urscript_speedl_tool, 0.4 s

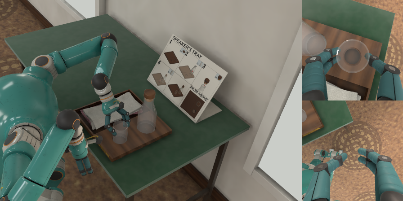R -142 990 798, 20 98 7, 28 1 -96, 26, tips 0 -22 146, 12 21 147, -12 21 147. L -40 1118 1123, 41 85 -32, -62 1 -79, 59, tips 0 39 145, 12 -37 146, -12 -38 146. Base. Camera 1208, 6 64 76, 100 -9 0

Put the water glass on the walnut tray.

speedl(in_tool([0.000, 0.000, 0.000, 0.00, 0.00, 0.00]), a=5) # right
rq_move(202) # right
set_thumb([0.000, 0.000, 0.000]) # right
set_index([0.000, 0.000, 0.000]) # right
set_middle([0.000, 0.000, 0.000]) # right
speedl(in_tool([0.009, -0.001, -0.012, 0.00, 0.00, 0.00]), a=5) # left
rq_move(143) # left
set_thumb([0.000, 0.067, 0.017]) # left
set_index([0.000, -0.053, 0.010]) # left
set_middle([0.000, -0.059, 0.012]) # left
set_base([0.000, 0.000, 0.000])
